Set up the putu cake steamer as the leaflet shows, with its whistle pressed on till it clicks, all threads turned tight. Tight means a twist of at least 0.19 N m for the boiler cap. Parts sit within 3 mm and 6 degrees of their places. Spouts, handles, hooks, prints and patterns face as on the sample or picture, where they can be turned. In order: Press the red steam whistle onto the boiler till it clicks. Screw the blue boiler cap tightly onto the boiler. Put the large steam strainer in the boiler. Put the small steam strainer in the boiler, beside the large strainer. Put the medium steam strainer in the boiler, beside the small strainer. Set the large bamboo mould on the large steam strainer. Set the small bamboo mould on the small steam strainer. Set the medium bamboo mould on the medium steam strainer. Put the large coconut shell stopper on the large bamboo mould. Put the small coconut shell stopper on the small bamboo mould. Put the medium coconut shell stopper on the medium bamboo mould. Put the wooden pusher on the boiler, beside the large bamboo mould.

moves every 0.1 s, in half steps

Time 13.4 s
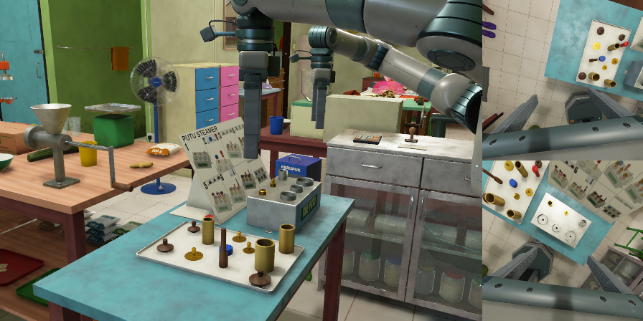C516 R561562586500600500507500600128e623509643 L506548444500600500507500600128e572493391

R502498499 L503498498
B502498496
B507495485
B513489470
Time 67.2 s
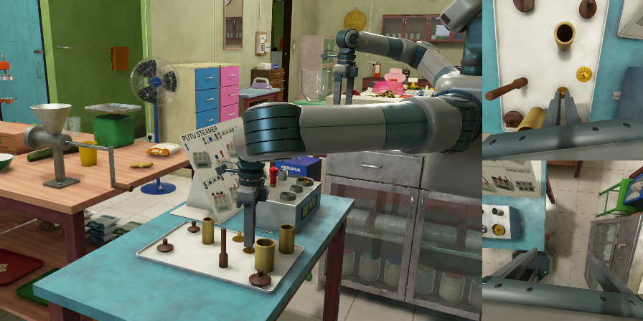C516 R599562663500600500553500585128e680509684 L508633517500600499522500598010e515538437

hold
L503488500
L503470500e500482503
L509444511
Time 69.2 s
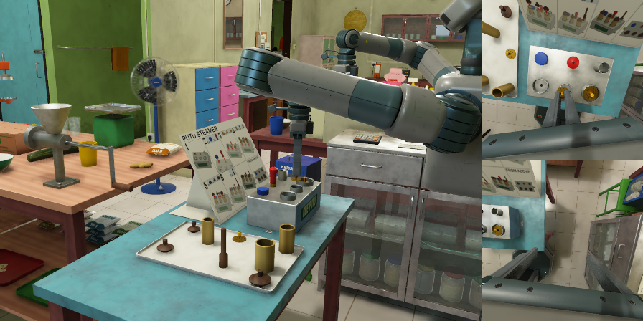C516 R599562664500600500553500585128e680509684 L546601577500600499517501599010e511516500

L511528511e502516526
L504512502501500502500
hold
hold
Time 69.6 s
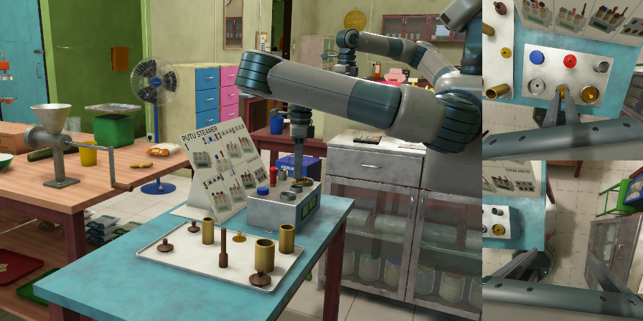C516 R599562663500600500553500585128e680509684 L547604578500600499517501599010e512517503

hold
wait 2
L499498496
hold
hold
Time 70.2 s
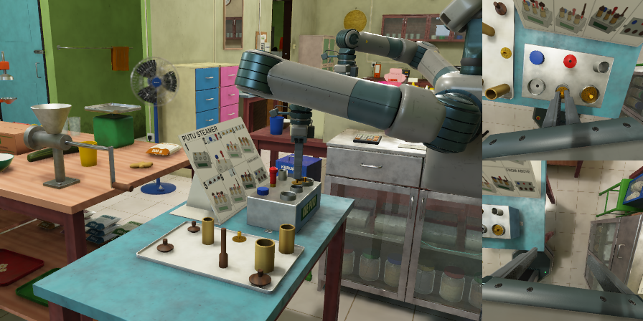C516 R599562663500600500553500585128e680509684 L547604578500600500517500599010e512517503

hold
L500506497
L500512497
L502520496
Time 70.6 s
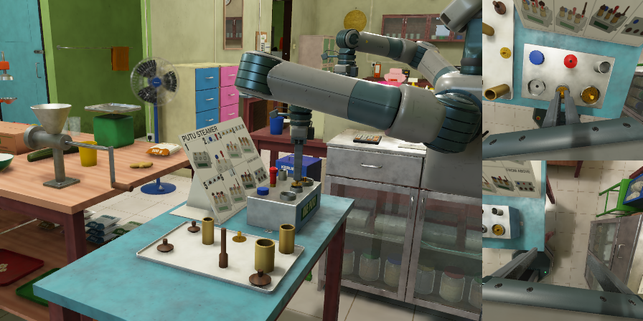C516 R599562663500600500553500585128e680509684 L547605578500600499517501599010e511518503

L502522499
L502526499
L502526499
L500520497
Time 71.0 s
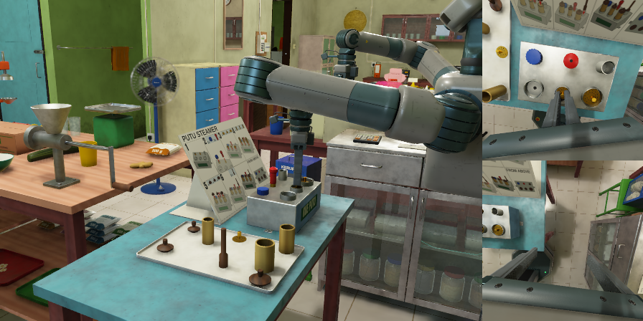C516 R599562663500600500553500585128e680509684 L547610578500600499517501599010e511521504

hold
hold
hold
L502500496500500500519
hold
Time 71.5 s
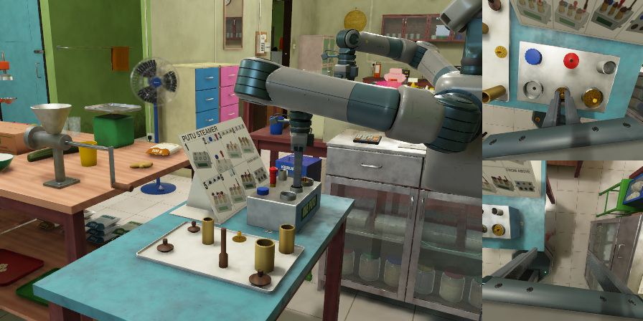C516 R599562663500600500553500585128e680509684 L547610578500600500517500599010e511522504

hold
L500498497
L499486496
L495462494
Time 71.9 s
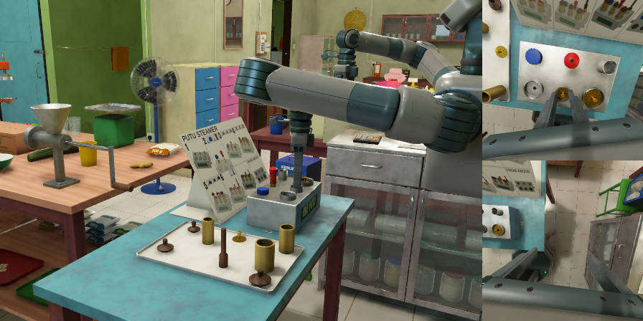C516 R599562663500600500553500585128e680509684 L547610577500600499517501599029e511521504

L477446477
L450444453
L425458427502502499500e488484397
L407476410e488496380
